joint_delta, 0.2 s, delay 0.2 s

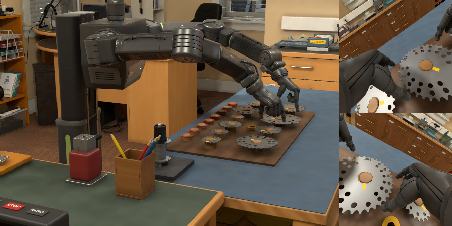R joints 98 15 -117 84 57 -56 110, 628 -14 56, 8 24 -97, 95 -32 0, 50, tips 13 -3 105, 13 82 106, 6 37 63, -8 34 55, -18 33 50. L joints 92 30 -110 67 102 -34 19, 674 123 62, -8 -23 -97, -95 32 0, 51, tips 13 5 104, 13 -80 106, 5 -37 62, -9 -34 56, -18 -32 50. Torso joints 708. Base. Camera 715 -1845 557, -23 94 -26, 97 24 -1

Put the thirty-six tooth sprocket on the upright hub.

R501501500501501499500490t500510501i500491501m500500498r500500498l500500499 L503498487498512509495495t500492501i500502501m500500500r500500499l500499499 T499 B500500500
